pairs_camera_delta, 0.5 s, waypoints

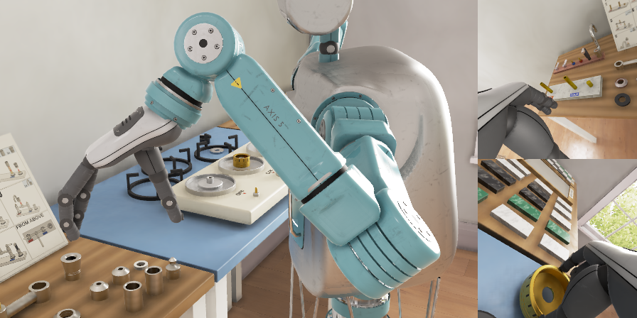R 308 -74 2007, 2 94 33, 69 -25 68, 49, tips 15 3 125, 15 91 126, 6 44 70. L -132 70 680, 2 94 33, 97 -9 23, 96, tips 15 12 123, 21 -106 124, 4 -106 125. Base. Camera 628, -2 -95 -33

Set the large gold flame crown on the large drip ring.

R: position x=-90 y=-39 z=+3 rotation rx=-0.5 ry=-30.6 rz=-10.9 grip=-15 thumb thumb_x=+0 thumb_y=+12 thumb_z=+0 index index_x=+0 index_y=-13 index_z=+0 middle middle_x=+0 middle_y=+0 middle_z=-6 | L: position x=+0 y=+0 z=+0 | base forward=+0 left=+0 turn_left=+0.0
